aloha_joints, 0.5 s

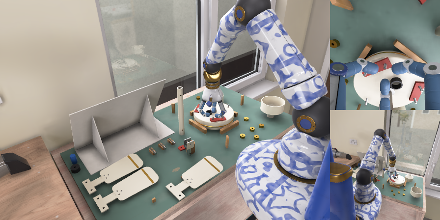R joints -2 37 -14 107 10 37 -23, 503 -74 105, -1 -4 -100, 99 11 -1, 27, tips 0 -22 131, 18 11 131, -19 11 131. Torso joints 567. Base. Camera -172 625 733, 72 -47 -52, -58 -81 -8
[-0.042, 0.650, -0.236, 1.873, 0.174, 0.642, -0.393, 0.19, 0.000, -0.022, 0.131, 0.018, 0.011, 0.131, -0.019, 0.011, 0.131, 0.567, 0.000, 0.000, 0.000]

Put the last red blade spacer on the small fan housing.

[-0.009, 0.622, -0.143, 1.914, 0.080, 0.602, -0.638, 0.12, 0.000, -0.016, 0.133, 0.014, 0.008, 0.133, -0.014, 0.008, 0.133, 0.567, 0.000, 0.000, 0.000]
